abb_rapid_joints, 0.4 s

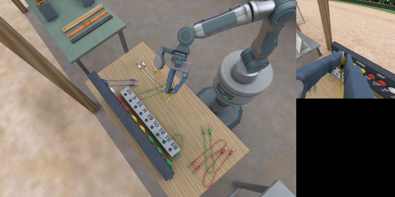R joints 27 4 100 62 54 103, 612 -97 577, 75 43 -51, 42 -90 -13, 12. Torso joints 232. Base. Camera 836 157 1382, -15 -33 -93, -78 61 -9
MoveAbsJ [27.2,4.4,100.0,62.4,54.5,102.7], vmax, fine, tool0;
g_MoveTo 11.7;
Set_torso [232.1];
Set_base [0.0,0.0,0.0];

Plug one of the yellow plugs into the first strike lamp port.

MoveAbsJ [24.8,3.3,92.9,57.1,52.8,112.2], vmax, fine, tool0;
g_MoveTo 0.2;
